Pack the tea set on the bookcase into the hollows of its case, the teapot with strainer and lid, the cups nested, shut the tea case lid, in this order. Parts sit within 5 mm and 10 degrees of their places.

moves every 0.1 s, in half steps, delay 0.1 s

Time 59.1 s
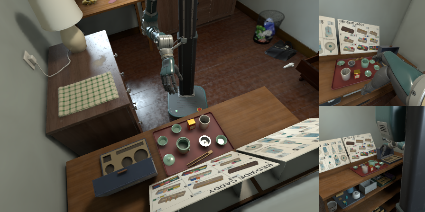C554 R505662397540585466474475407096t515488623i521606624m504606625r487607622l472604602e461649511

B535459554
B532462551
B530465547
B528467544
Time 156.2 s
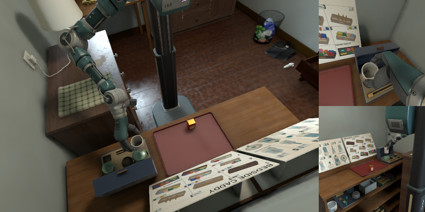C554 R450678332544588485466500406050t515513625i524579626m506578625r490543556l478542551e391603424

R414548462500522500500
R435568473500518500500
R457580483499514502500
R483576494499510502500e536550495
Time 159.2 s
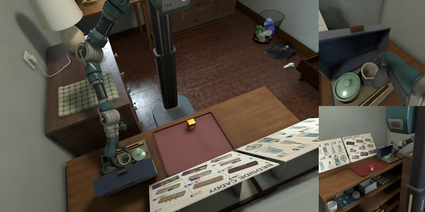C554 R432706323541588476450500413050t516513625i523579626m506578625r490543556l478542551e403620424

hold
hold
R501500503t500508499i500496499m500496499
Rt500503500i500499500m500499500
R501498503t500499500i500501500m500501500
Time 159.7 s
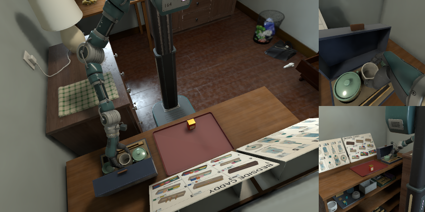C554 R432706323541588476450500413051t516512625i524579625m506578625r490543556l478542551e403620424

R501496503t500499500i500502500m500502500
Rt500499500i500502500m500502500
R501492503t500498500i500503500m500503500
R503472504t500497500i500503500m500503500
R505452507500502500500t500498500i500503500m500503500r500499502l500499501
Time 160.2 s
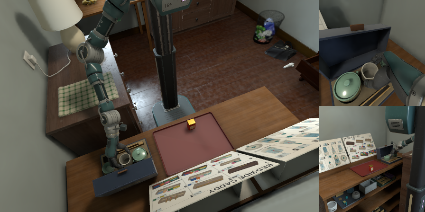C554 R432705323541588476450500413056t515510625i524582625m506581625r490543556l478542551e402619424

R524440519498508499500r500496504l501497503
R549444533498514499500t500501500r500499505l500499504e483498530
R575460548497520496500m500501500r500499503l500499503e499522538
R590478557497522496500r500501505l500501504e520544541
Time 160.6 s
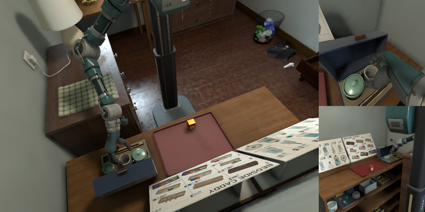C554 R438695328539588473444500417059t515509625i524584625m506583625r490541560l478540554e399619430

R597492565497522496500l501499504e536558544
R596494563496522498500l501499504e547562541
R596498563496524498500r500500502e555562538
R596500563497524496500e565562536
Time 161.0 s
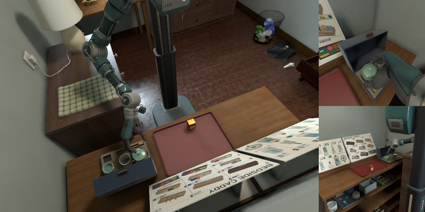C554 R457693339536587465432499427059t515510625i524584625m506584625r490541564l479539559e408631439

R597500565497522496500r500499501e569558536
R597500565496522498500r500499501e576554535
R596500563496522498500e582550533
R598500563497522496500e587546531
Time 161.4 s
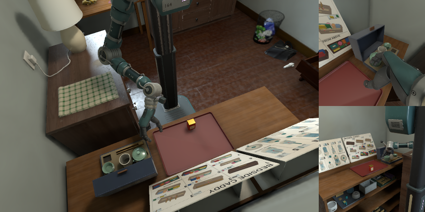C554 R476693352531585458421499439059t515510625i524584625m506584625r490540566l479539559e423643446

R596502563497522496500e590540530
R596500563496522498500e594534530
R596502563496522498500e594528526
R598504563497522496500e583518507
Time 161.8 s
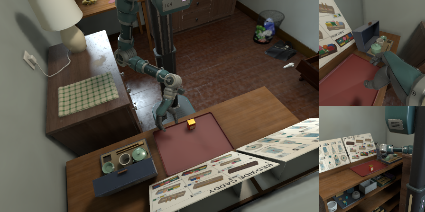C554 R496693364526584452412500452059t515510625i524584625m506584625r490540566l479539559e442650452

R593510561497522496500e580512501
R583512554496520498500e581508508
R560522541498516499500e569506514
R539524526499512497500
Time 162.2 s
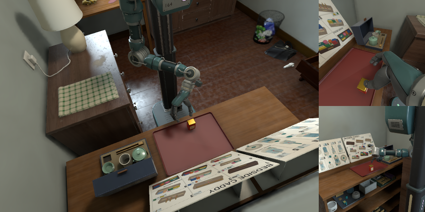C554 R513695376520582447406500465059t515510625i524584625m506584625r490540566l479539559e458652453

R516518512
R505508507500502500500
hold
R501500503500500500500
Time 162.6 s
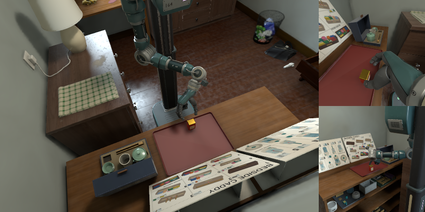C554 R516698378518582446405501469059t515510625i524584625m506584625r490540566l479539559e461652454

hold
hold
hold
R499502502
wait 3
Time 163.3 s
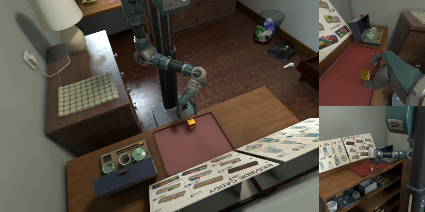C554 R516698378518582446405501469059t515510625i524584625m506584625r490540566l479539559e461652454

R504506495
R507514490t500511499i500495500m500495499r500500499l500500499
R509520486t500502500i500498500m500498500r499500500l500501500
R510522489t500507500i500496500m500496500r499500500
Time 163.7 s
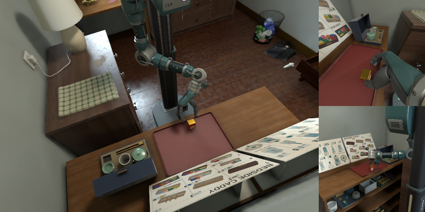C554 R517701376518582446405501469050t516516624i524581625m506581625r490540566l479539559e463652453

R509524491t499498500i500499500m500499501r500500501l500500501
R507526490
R504526493
R504524495t500499500
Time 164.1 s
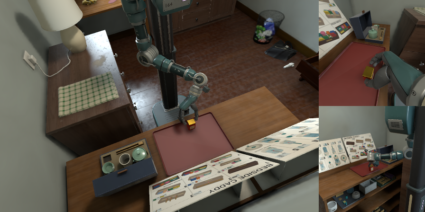C554 R518706373518582446405501470051t515514624i524580625m506580626r490540566l478539560e466652451

R503514499
R502504501
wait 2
Rt500505500i500495500m500495500
hold
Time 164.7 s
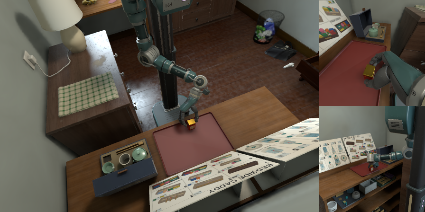C554 R519708373518582446405501470051t515514624i524580625m506580626r490540566l478539560e466652450

Rt500505500i500495500m500494500
Rt500504500i500495500m500494500
Rt500504500i500495500m500494500
Rt500504500i500495500m500497500
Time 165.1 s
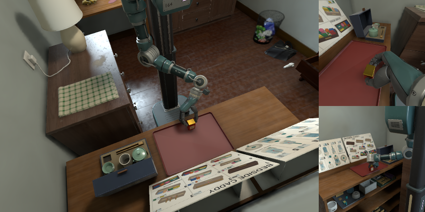C554 R519708373518582446405501470038t515519624i524573625m506572626r490540566l478539560e466652450

Rt500499500i500498500m500500499
Rt500505499m500497498r500500499l501500499
Rt501510498i499497499m500495498r500500497l501500497
Rt501512498i499496499m500494499
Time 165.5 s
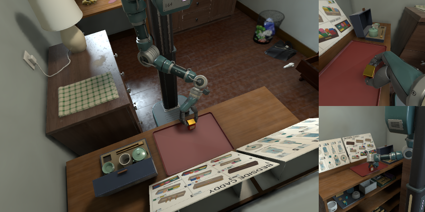C554 R519708373518582446405501470037t515520624i524571626m506571625r490540565l479539559e466652450

Ri499495499r500500497l501500497
Rr500500497l501500497
Ri500495499r500500497
Rr500500497l500500498
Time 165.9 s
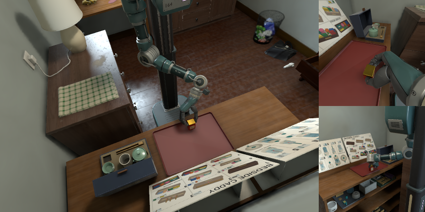C554 R519708373518582446405501470036t515520624i523571625m507571625r490540561l479539555e466652450

Rr500500497l500500498
R501486503
R501464503r500501497l500501498
R487446500e476502499
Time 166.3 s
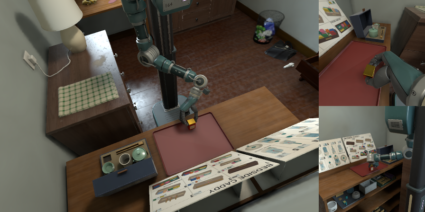C554 R519705373518582446405501469036t515520624i524571625m507571625r490540558l479539553e466652451

R459438498500498500500
R427448495
R402466495r499501499l500501499
R392484494e405490512
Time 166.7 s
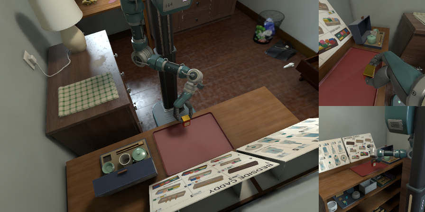C554 R509695372519582447405501468036t515520624i524571625m507571625r490541557l479540552e457652452

R388492492499498502500e402484510
R387496490r500502499l500501500e404478511
R390498489e407474513
R391498487e409468509
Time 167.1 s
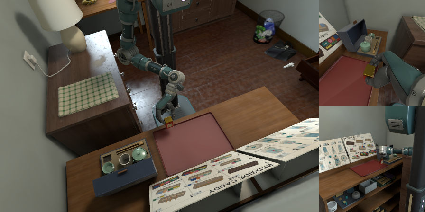C554 R483694369519582447405501468036t515520624i524571625m507571625r490543556l478542551e433648455

R391498482e413464504
R391498473499498502500e418460500
R393498468e424458496
R396496463e429456490
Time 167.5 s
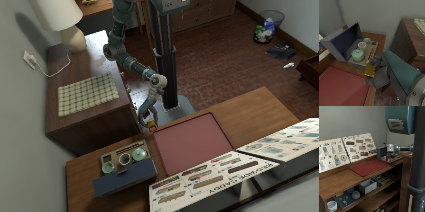C554 R460694364519582447406500467036t515520624i524571625m507571625r490543556l478542551e416640455

R398498457500500500500
R399498451
R402498446502498501500e451458476
R406498441e456460467
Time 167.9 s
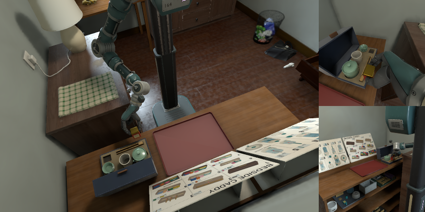C554 R439694354520582447406501466036t515520624i524571625m507571625r490543556l478542551e405632452

R408498437e464464465
R410498434e475470465
R410498434e481472462
R413504436499498502500e488478461
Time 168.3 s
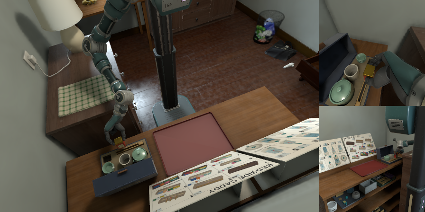C554 R420694340520583447406501466036t515520624i524571625m507571625r490543556l478542551e400625444

R417510442e494484462
R432518453
R457526470500500500500
R482524487
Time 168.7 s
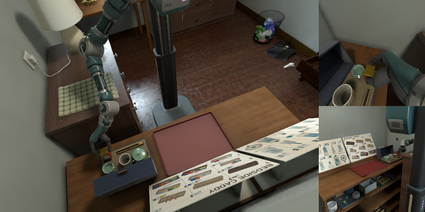C554 R407697330520582447406500465036t515520624i524571625m507571625r490543556l478542551e399623439

R495512497
hold
hold
hold
hold
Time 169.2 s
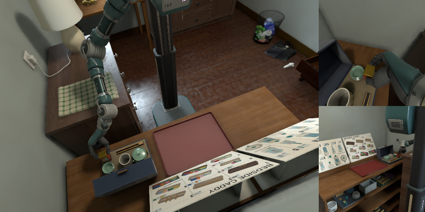C554 R405700329520582447406501465036t515520624i524571625m507571625r490543556l478542551e401625437

hold
R503496504
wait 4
R498502504
R496506505
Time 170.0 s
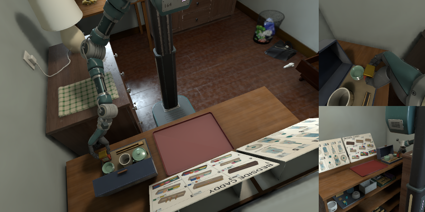C554 R406700329520582447406501465036t515520624i524571625m507571625r490543556l478542551e401625437

R496510505
R497510505498502499500
R498510504
R500510504
